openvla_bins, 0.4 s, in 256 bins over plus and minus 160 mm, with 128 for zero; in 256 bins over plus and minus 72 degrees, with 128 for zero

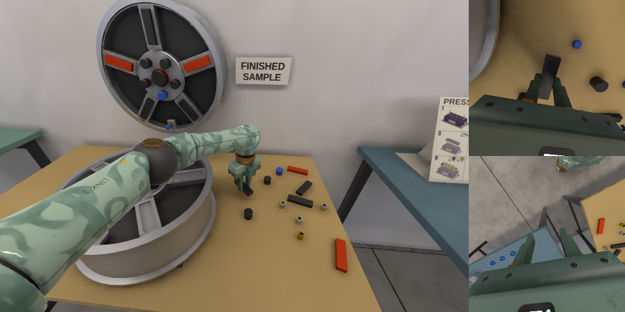R 494 192 153, 0 82 57, -93 -21 30, 50. L 37 113 677, 0 82 57, 83 -31 46, 25. Base. Head 21 34. Camera 527, 0 -83 -56

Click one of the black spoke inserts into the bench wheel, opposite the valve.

128 128 128 128 128 128 116 118 94 108 128 104 112 35 128 128 128 128 128
